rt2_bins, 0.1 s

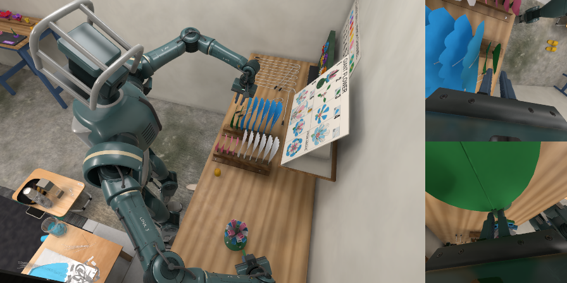R 431 -444 893, -6 52 -85, -99 -15 -2, 9. L 520 243 1034, -18 8 -98, -89 42 20, 17. Base. Camera 317 -601 1877, 4 59 -81, 99 -11 -3

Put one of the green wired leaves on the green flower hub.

0 126 130 124 130 129 126 255 128 128 128 128 128 128 215 128 128 128
